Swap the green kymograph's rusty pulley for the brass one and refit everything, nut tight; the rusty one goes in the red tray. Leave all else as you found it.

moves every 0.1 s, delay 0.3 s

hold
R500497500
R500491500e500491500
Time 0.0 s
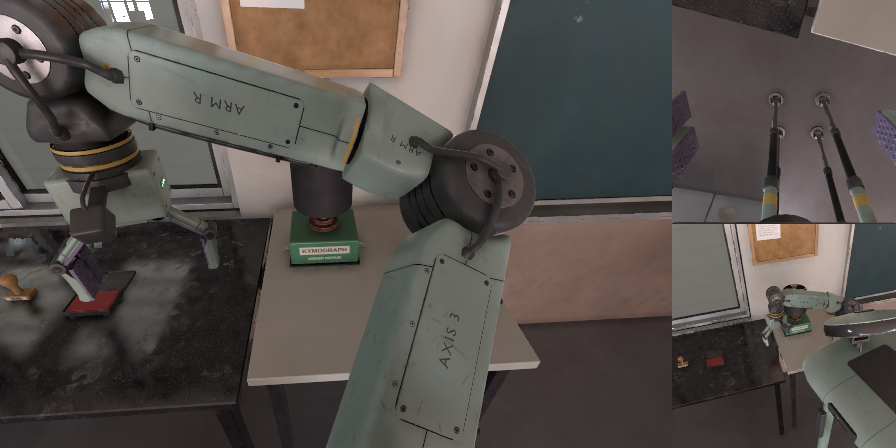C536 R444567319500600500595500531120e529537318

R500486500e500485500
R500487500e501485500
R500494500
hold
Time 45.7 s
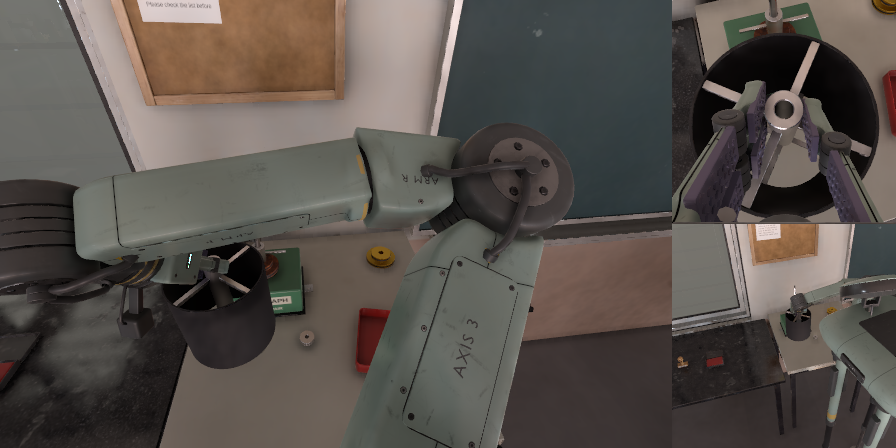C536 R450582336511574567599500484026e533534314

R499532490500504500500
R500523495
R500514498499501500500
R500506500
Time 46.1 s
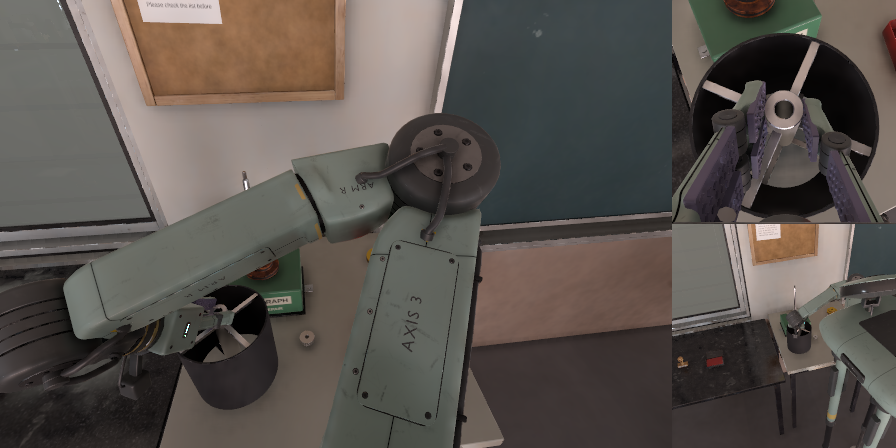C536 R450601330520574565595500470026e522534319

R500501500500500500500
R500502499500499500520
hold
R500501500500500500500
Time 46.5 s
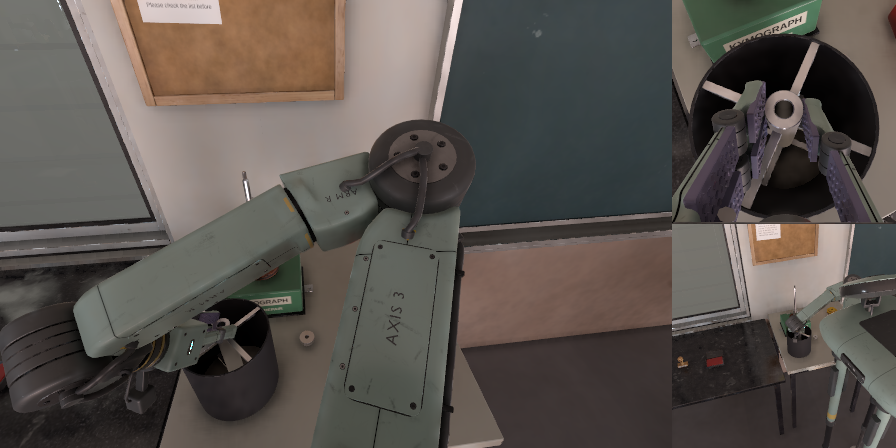C536 R450607329520574564595500469026e518536322

hold
hold
hold
hold
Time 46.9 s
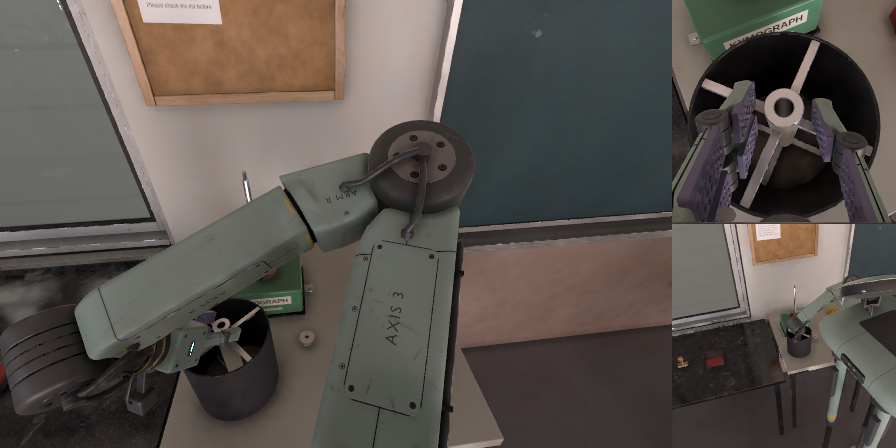C536 R450608329520574564595500470045e518536322

hold
R499492497
R499484496500499500500
R500480500500497500500e510497495
R501481507500493500500
R504490519500488500500
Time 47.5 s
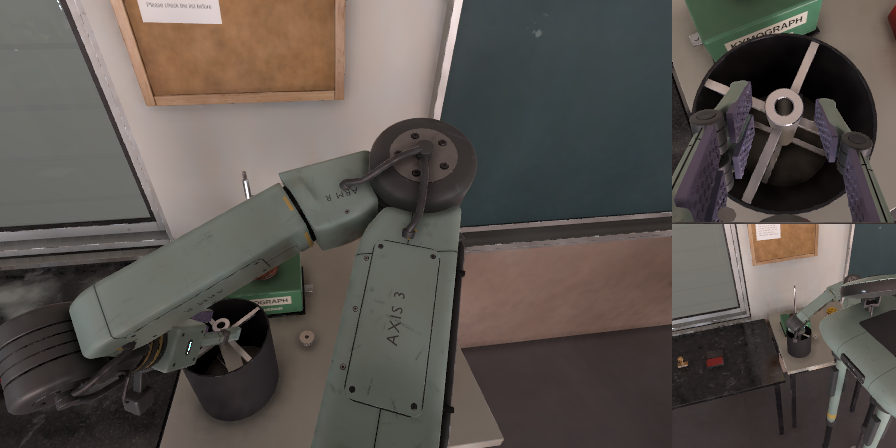C536 R450605328520574564595500470046e518536322

R507498531500485500500
R508503537500483500500e547537493
R509504539500481500500e548545491
R509504538500481500500e544535484
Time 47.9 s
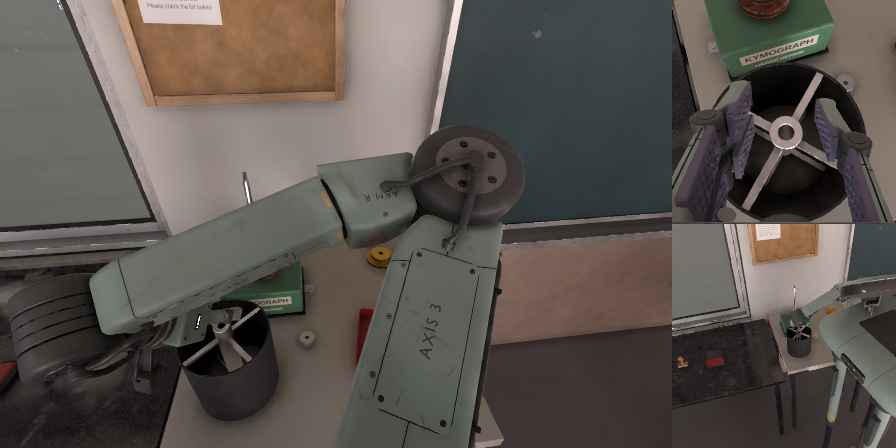C536 R451600334511575566599500483046e527536319

R509504537501482500500e538528481
R509505538501482500500e533525480
R508505538500481500500e528514478
R509504538500481501500e522513480
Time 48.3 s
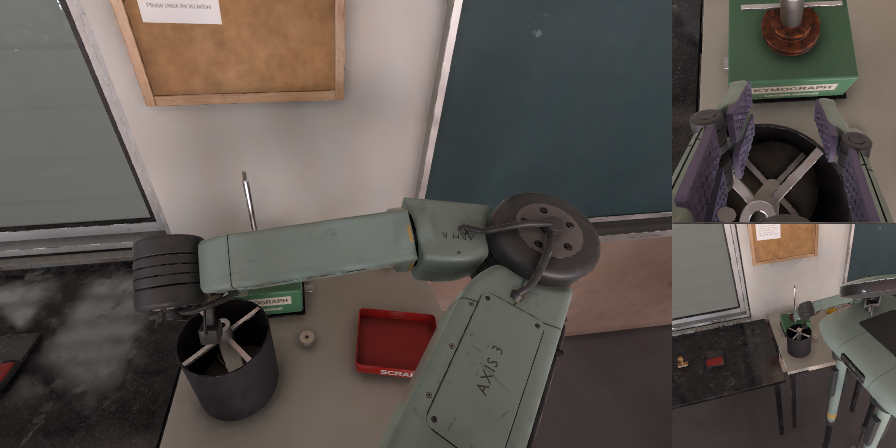C536 R454601351493575566599500511046e547551314

R509504538501482501500
R505506534501485501500
R500509531500489500500
R494513526500494500500
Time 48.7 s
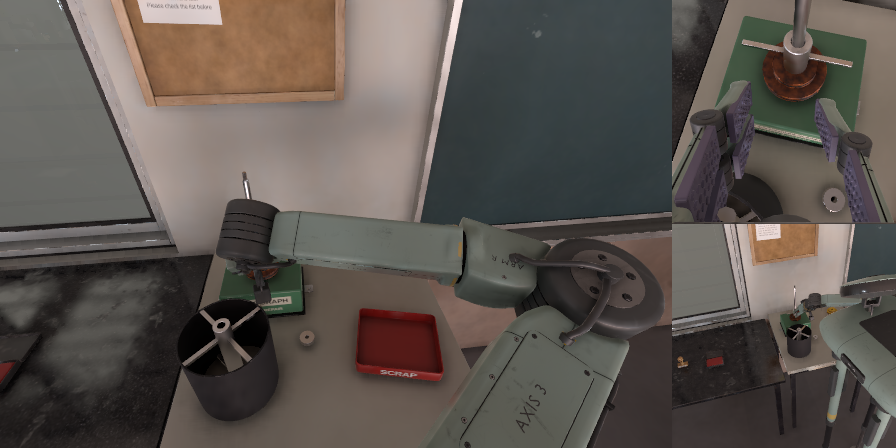C536 R458603368475575562593500537046e559559305

R490516522
R490515517
R493513511
R496507505
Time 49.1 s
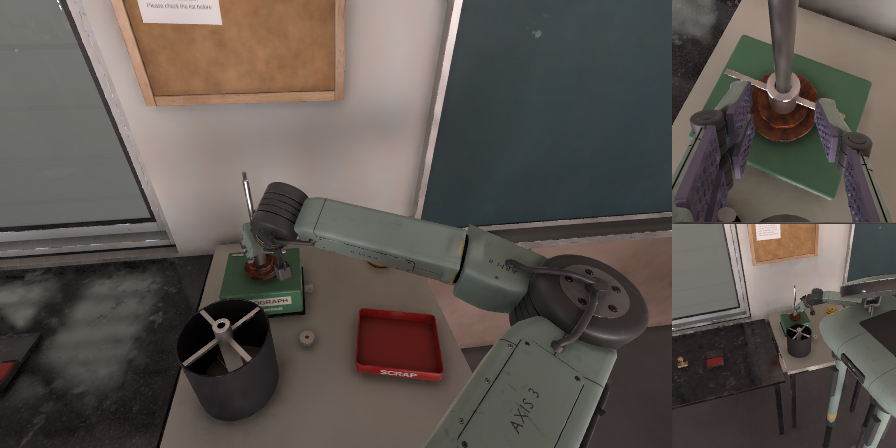C536 R457608381466575558587500550046e560566306

hold
hold
hold
hold
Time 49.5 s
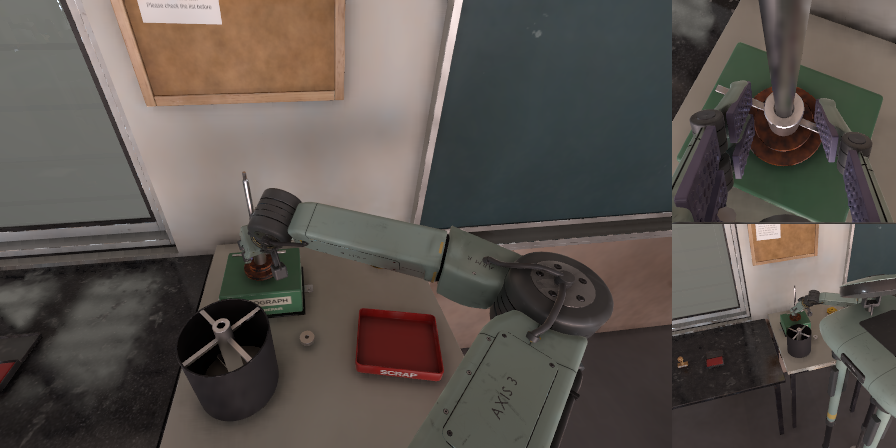C536 R455612385466574558587500550046e557568310

R500500501500500500469
hold
R500500500
hold
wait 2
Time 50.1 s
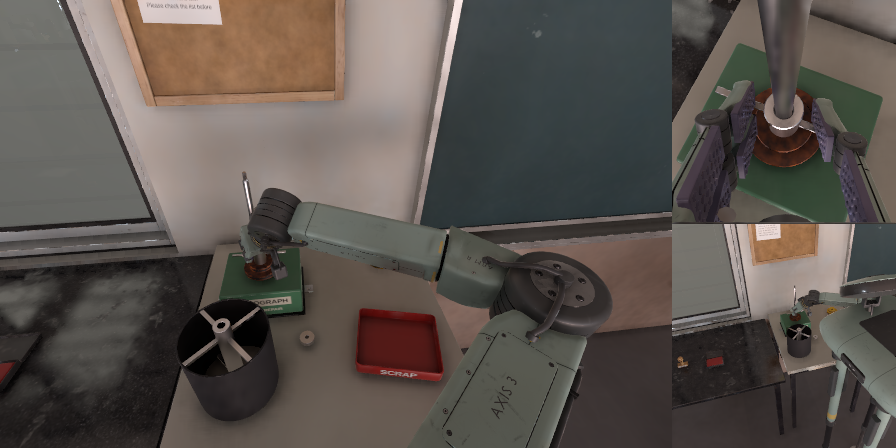C536 R455612385467574558587500550038e557568310

hold
hold
R500498500
R500491500
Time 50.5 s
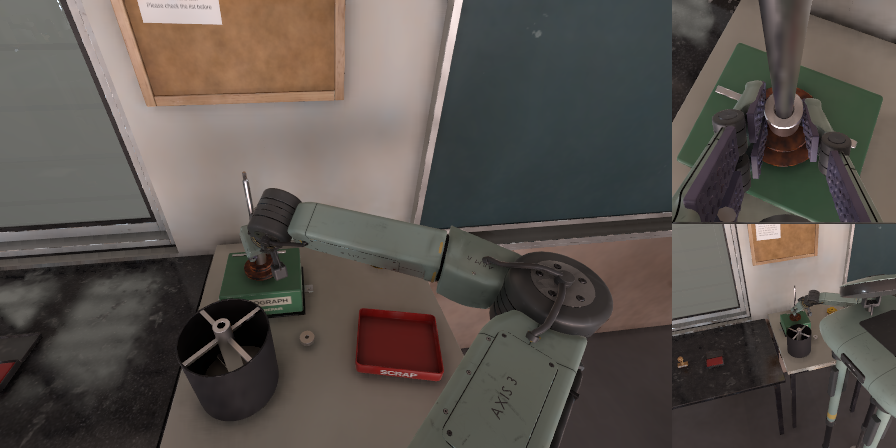C536 R455612385466574558587500550025e557568310

R500481500
R500470500
R500461500
R500457500e497482498
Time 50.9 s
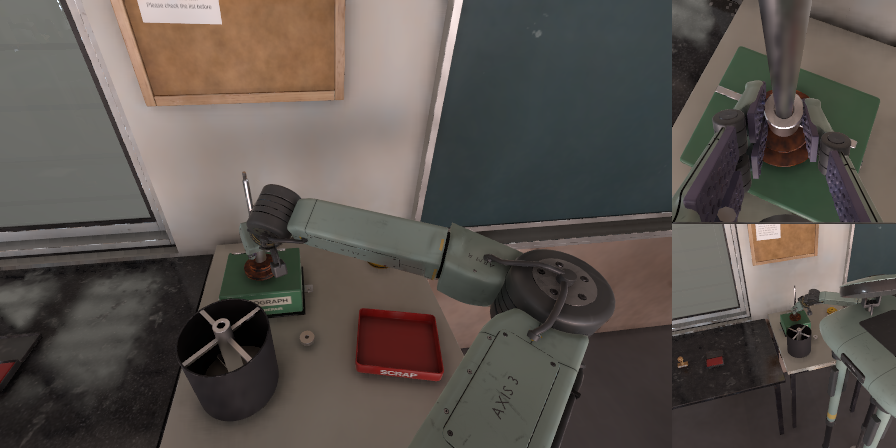C536 R455609385467574558587500550025e557567310

R500456500
R500456500
R500456500
R500456500
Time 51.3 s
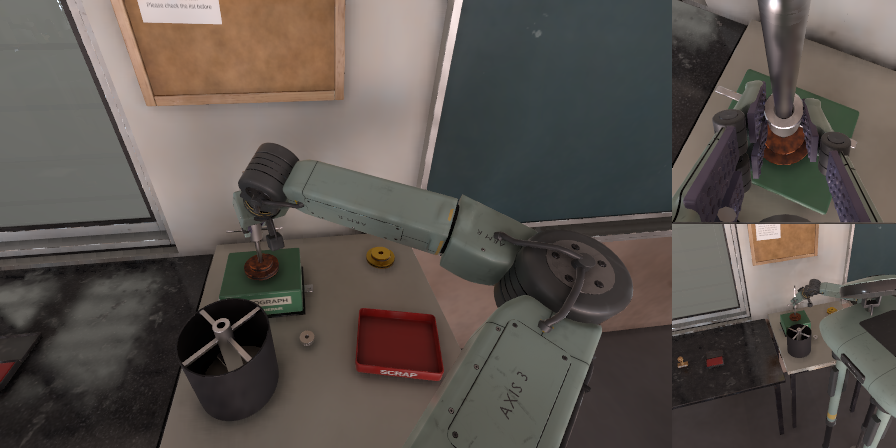C536 R455592385466575558587500550025e556559309

R500456500
R500457500
R499456500
R499459500e490495507
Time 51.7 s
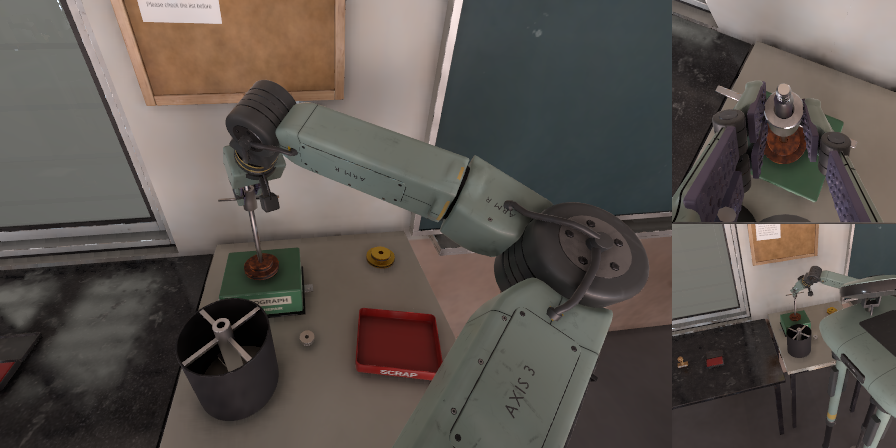C536 R455573385467575558587500550025e553551308

R501465501e490501510
R503476504
R506486508501501500500
R513505517501502500500
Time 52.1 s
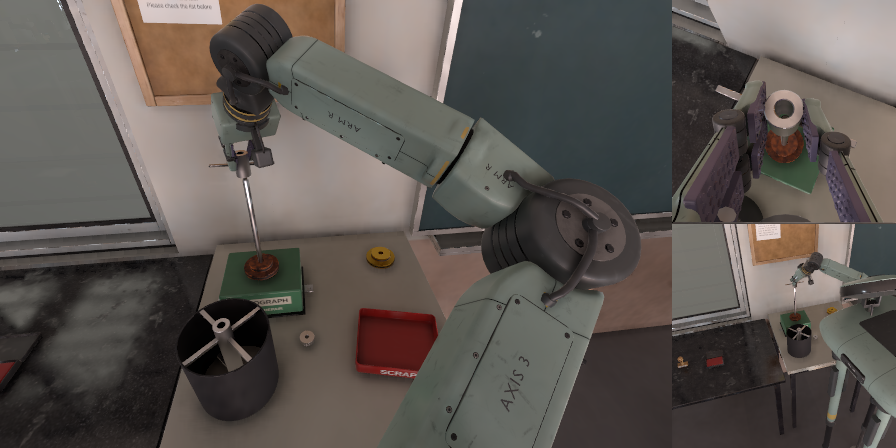C536 R455554385466575558587500550025e549545310

R521524525500503500500
R525535525500503500500
R525538520500503500500
R525539511501503500500
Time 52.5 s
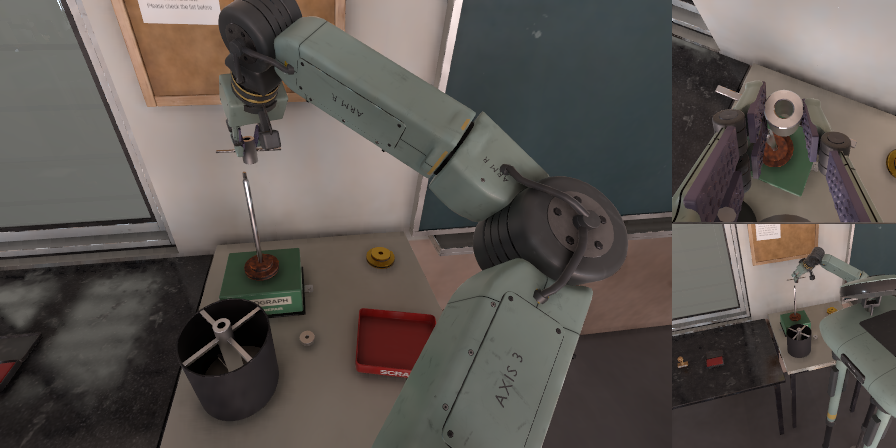C536 R459552391468574559588500548025e547545311

R525542503500503500500e521517486
R525544498500503500500
R526545495500503500500
R525544494500503500500
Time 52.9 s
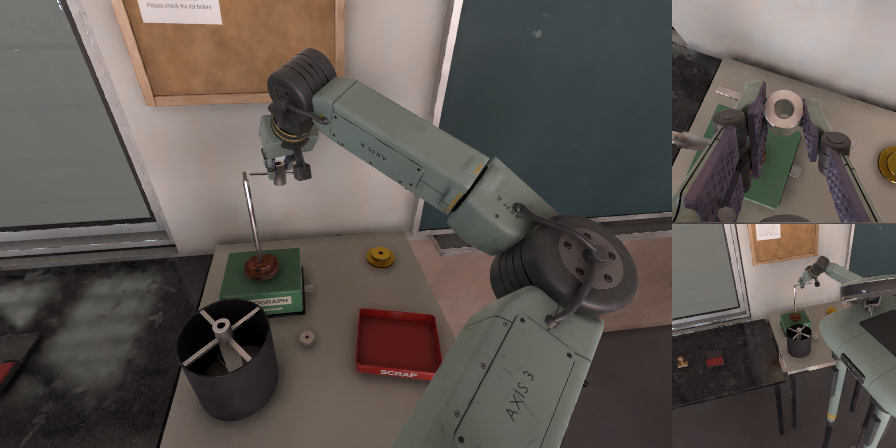C536 R470570398470574560590500544025e554555309

R525545494499503500500
R525546495499503500500
R525544495500503500500
R525545494500503500500
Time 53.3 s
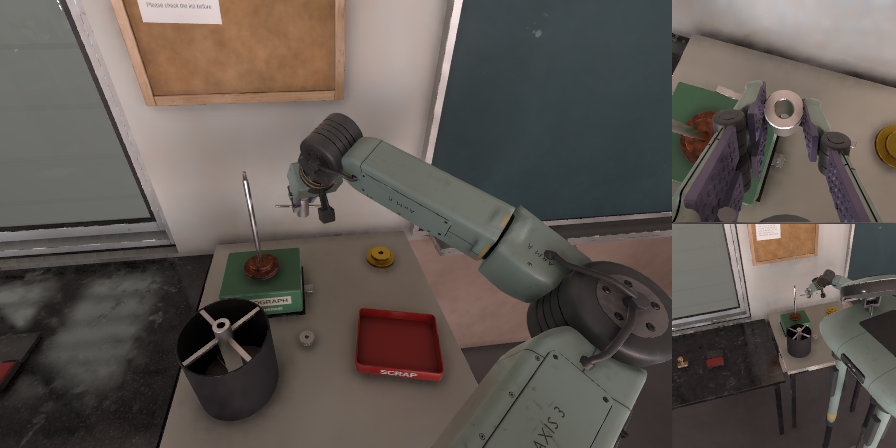C536 R481590396473574562592500540025e563564302

R525546494500503500500
R525546495499503500500
R525544495499503500500e508527483
R523542495500503499500e507526483
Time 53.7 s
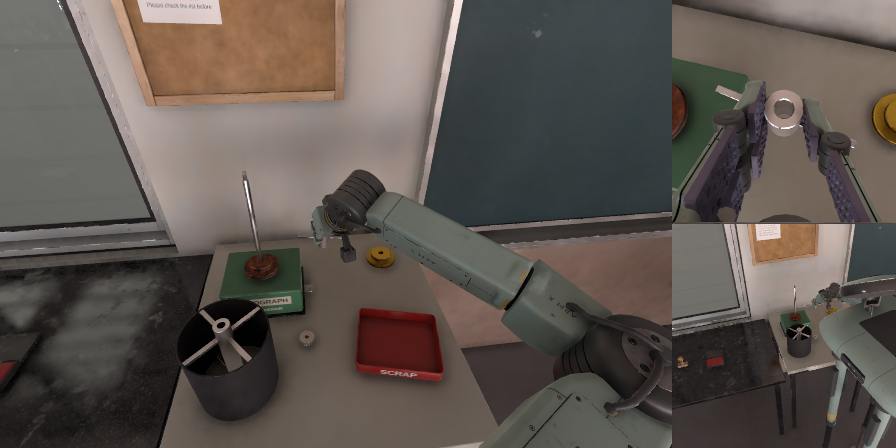C536 R492610394476574563593500536025e571575294

R519540496e505523485
R511533497500501500500e502519490
R504525499e500515495
R502516499500501500500
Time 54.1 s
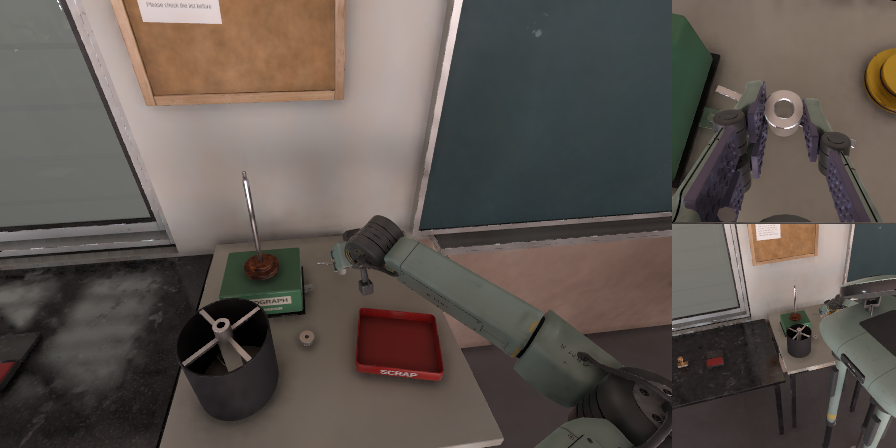C536 R502629392479574564595500532025e575586286

R501509500
R500503500
R500501500500500500521
hold
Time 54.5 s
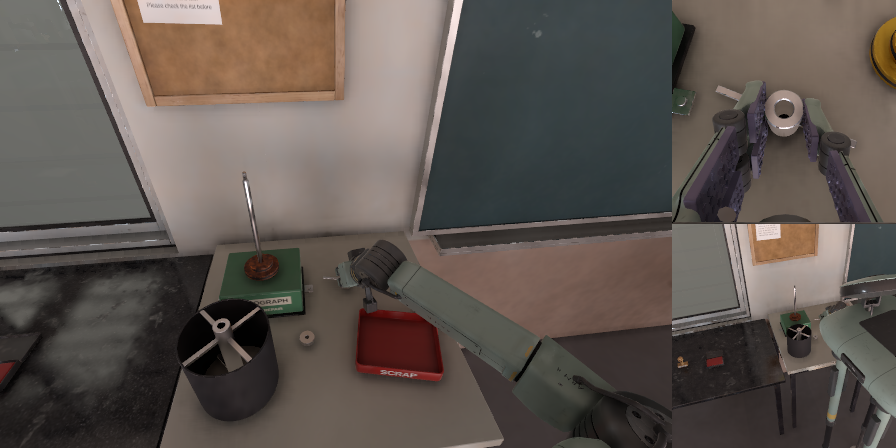C536 R505639391479574564595500531025e575593283

hold
hold
hold
hold
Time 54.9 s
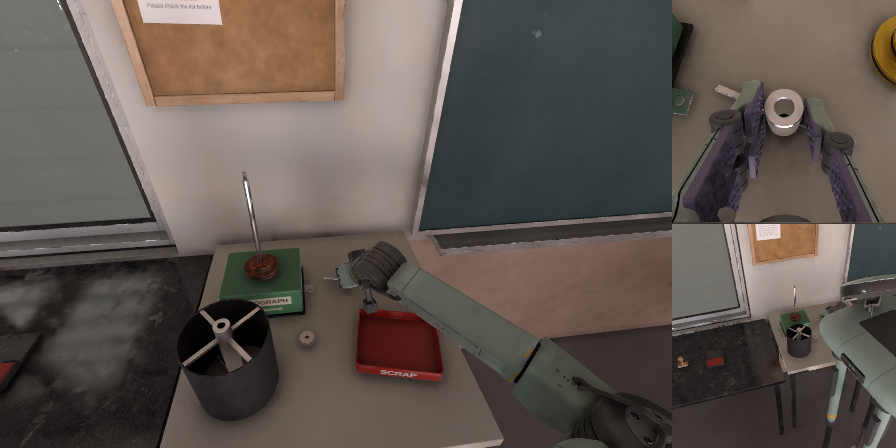C536 R505640392479574564595500531032e575594283

hold
hold
R500492496
R500484492499500500540
R495476489499499500540
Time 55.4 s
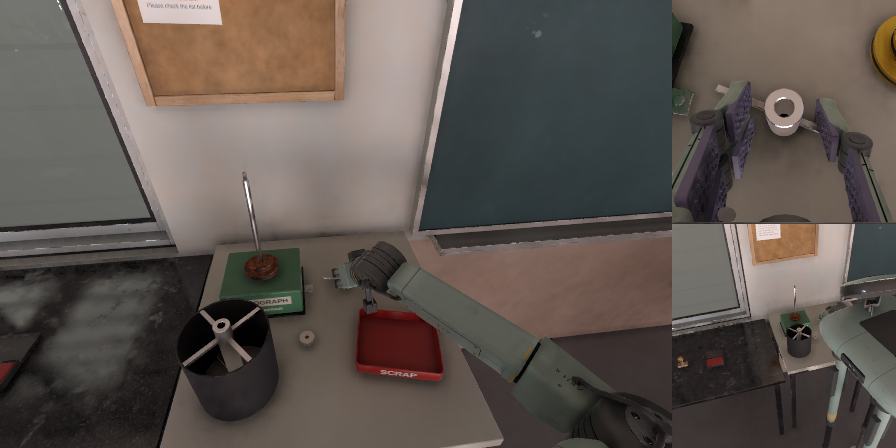C536 R505639392479574564595500531046e575594283

R487471488499498499540
R475469489499497499540
R465468491498496499539e491481522
R460469492497496499500
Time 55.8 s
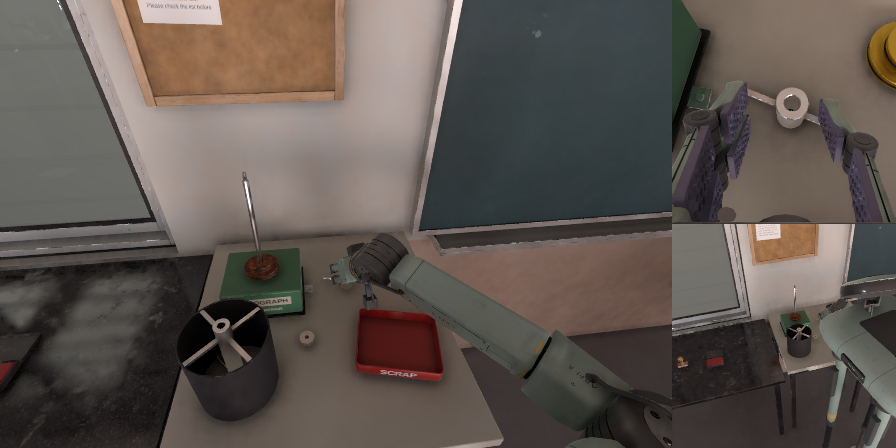C536 R503632388479575563595500532055e576590282

R459471492497496499500
R458470492498496499500
R458471492498495499500
R458471492497495499500
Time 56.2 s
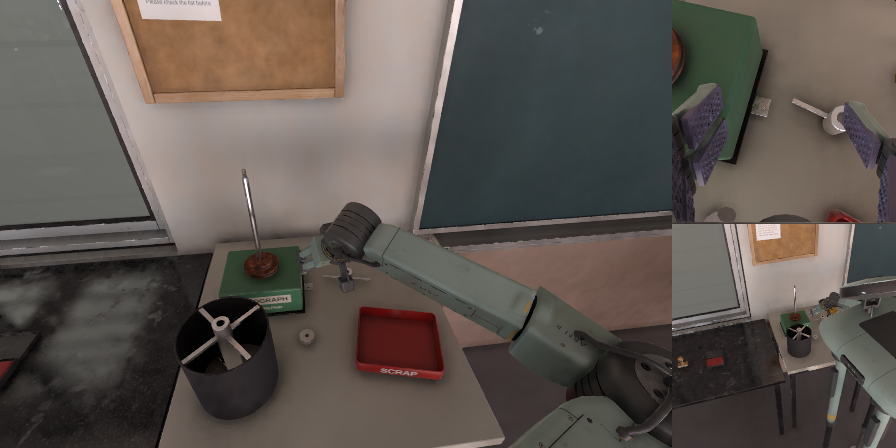C536 R488616383477577559593500537089e573579289

R459472493497496499500
R465483494498496499500
R473499495498495499500
R484520497498495500500e494511510
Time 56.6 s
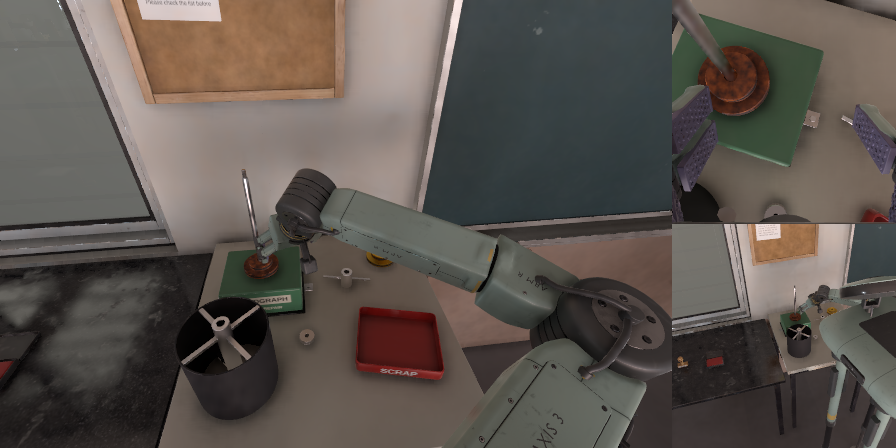C536 R470604380474580555590500543098e565569301

R492536499498496500500e498522507
R495539504498497500500
R494532510499497499500
R491525516
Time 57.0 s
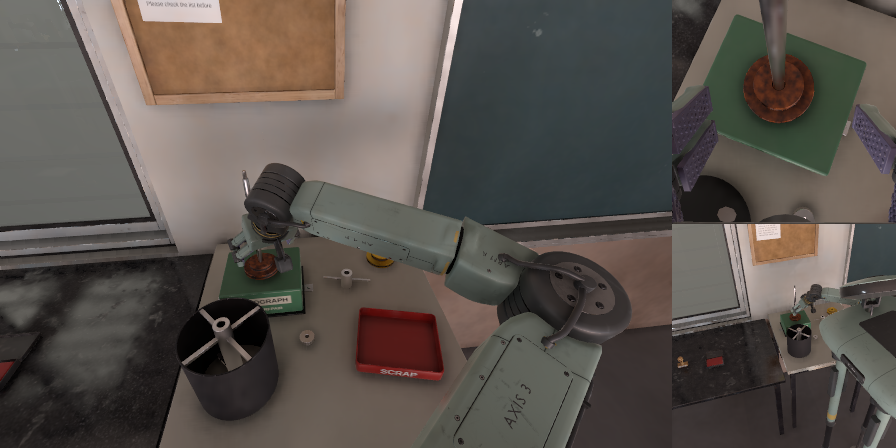C536 R460608378472582550587500549098e558567308

R489517519500500500500
R490514516
R493511512
R497506506
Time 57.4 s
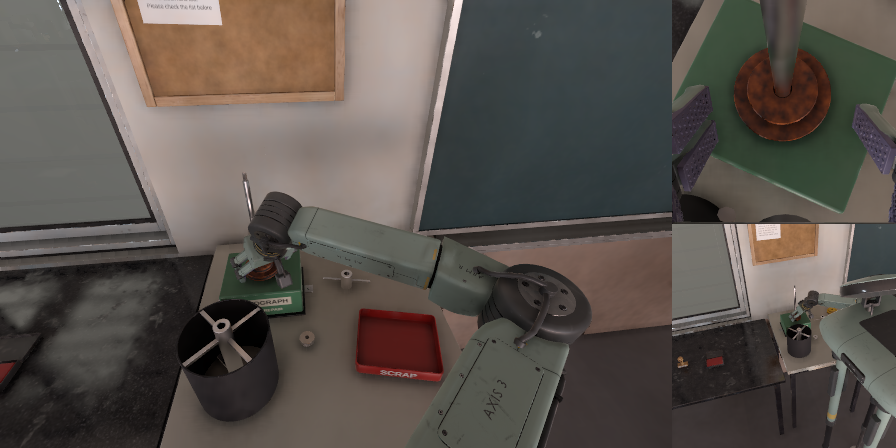C536 R456621383471583548586500552098e556575312

hold
R500500500
hold
R500500500500500500489
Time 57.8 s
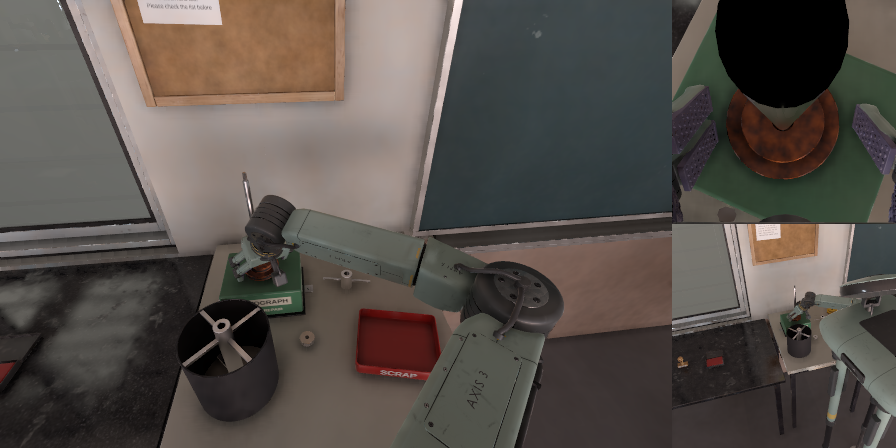C536 R454625387471583548586500551098e552577316

hold
hold
hold
R499500499500500500479
hold
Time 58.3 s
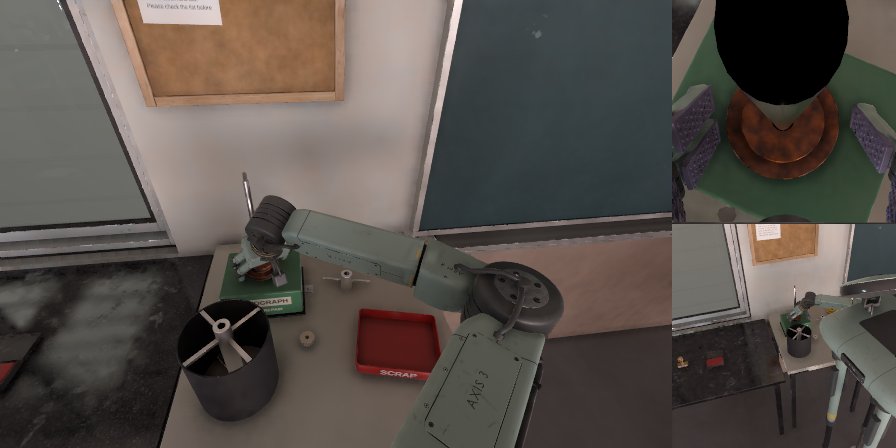C536 R454625387471583548586500551092e552577316

R500500500
hold
hold
hold
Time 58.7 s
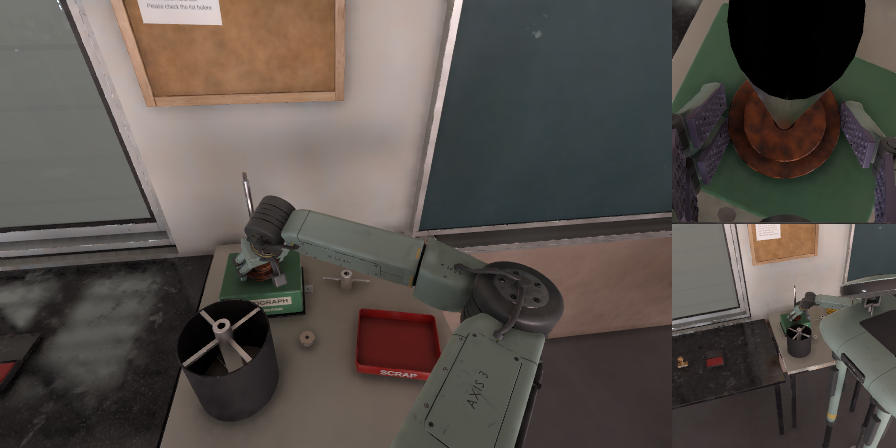C536 R454625387471583548586500551079e552577316

R500499500
R500491500
R500482500
R500468500
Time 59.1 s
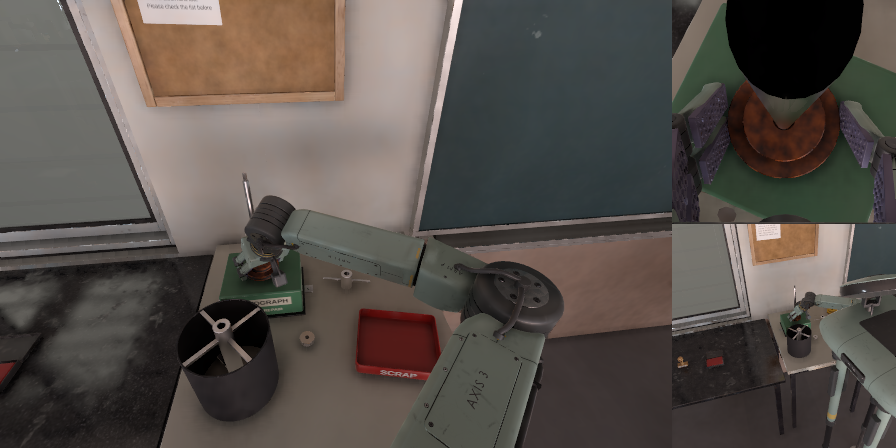C536 R454625387471583548586500551079e552577316

R500458500
R501449498
R501449498e498482499
R501452498e498485499
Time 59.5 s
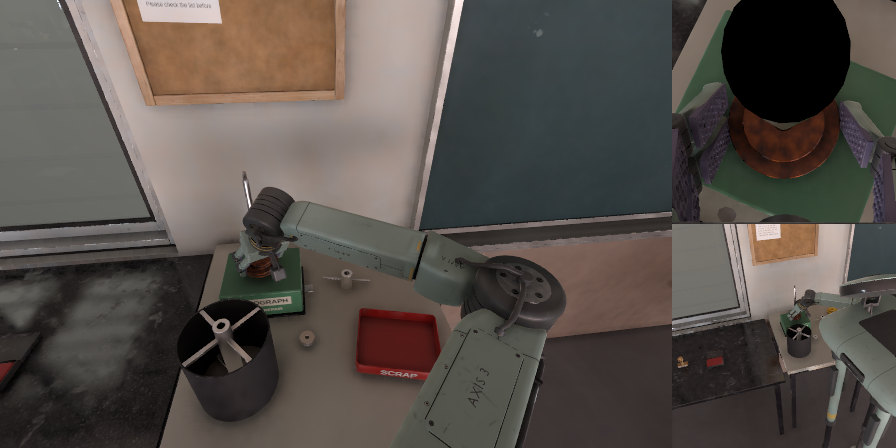C536 R454620387472584547586500551079e551574315

R501457499e497482499
R501456499e496480499
R501456498e497481498
R501457498e496481498
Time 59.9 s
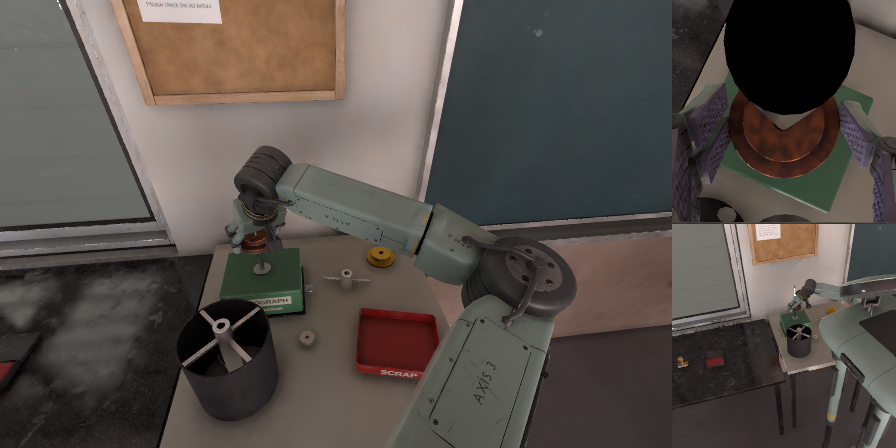C536 R454603387472583547586500551079e550566315

R500458498e495481498
R500457498e494480498
R501457498e494481498
R501456498e493481498
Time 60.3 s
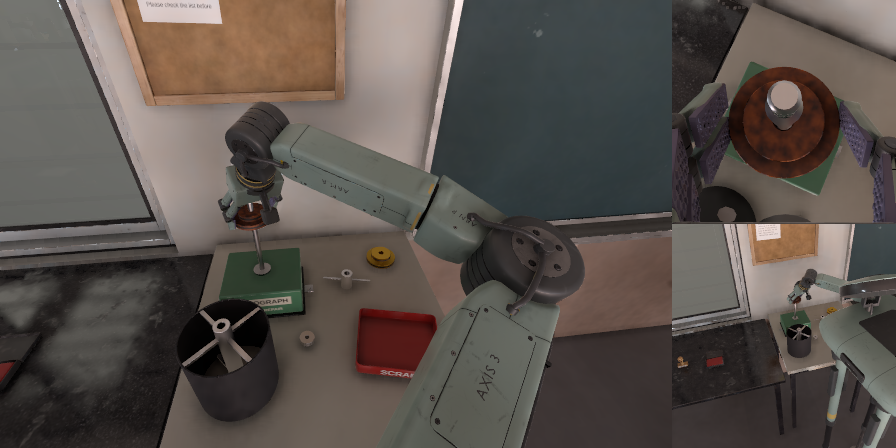C536 R454587387472583547586500551079e548559315

R501457498e492483499
R500458498e492482498
R501462498e493482497
R505467496e498486495
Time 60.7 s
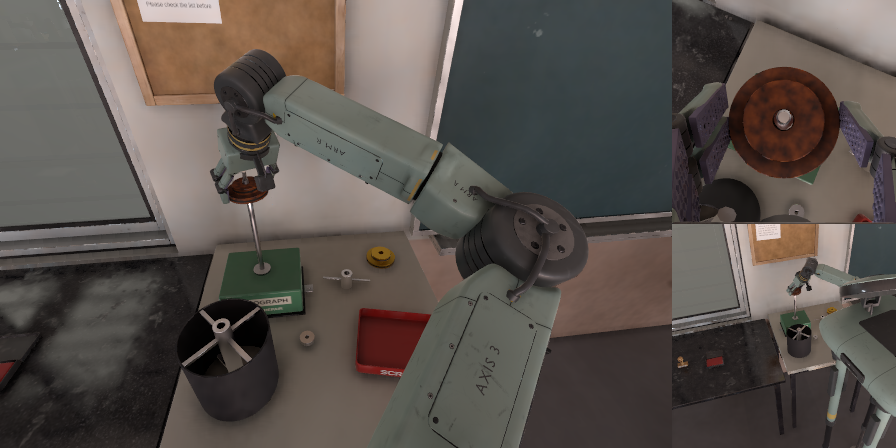C536 R454571387472583547586500551079e545551315

R512478492500501500500e505493492
R525502489499502500500e521504485
R536515484500503501500e534512478
R541520480500503501500
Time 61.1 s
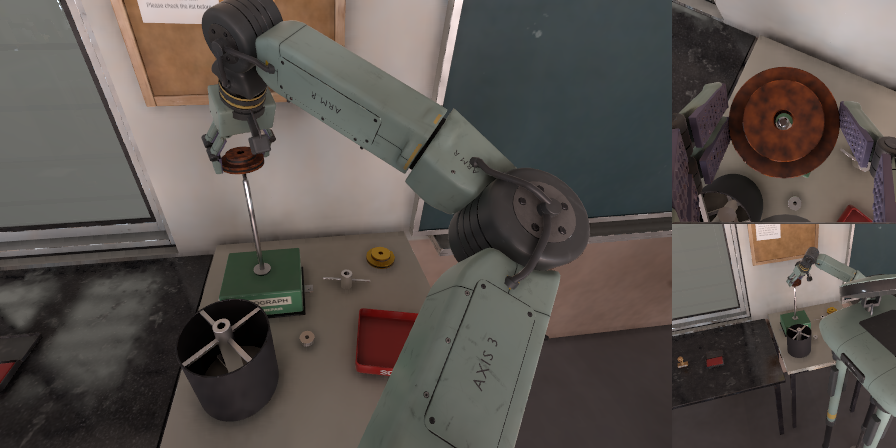C536 R454556386471583548586500551079e542544315

R540523479499503500500
R537529482499503500500
R534533484499503500500
R533537484499503500500
